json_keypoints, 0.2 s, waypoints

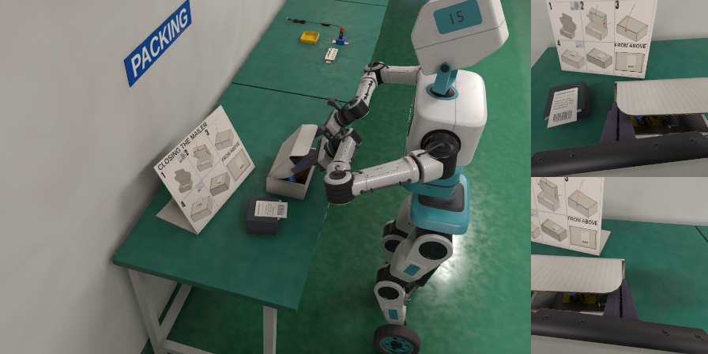R 511 -101 136, 72 -3 -70, -9 -99 -5, 2. L 511 98 137, 72 2 -70, 8 -100 5, 2. Base. Camera 242 1422 1341, 21 -70 -68, -96 -28 0
{"right": {"points": [424.8, -98.0, 220.1, 511.8, -90.4, 137.0, 509.9, -112.0, 135.9]}, "left": {"points": [425.0, 95.7, 220.5, 511.9, 87.2, 137.5, 510.3, 108.9, 136.4]}, "base": [0.0, 0.0, 0.000]}

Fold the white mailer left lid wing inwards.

{"right": {"points": [394.2, -99.9, 169.5, 498.3, -92.5, 109.4, 497.1, -112.9, 108.4]}, "left": {"points": [394.5, 97.3, 170.3, 498.5, 88.5, 110.2, 497.6, 108.4, 109.2]}}
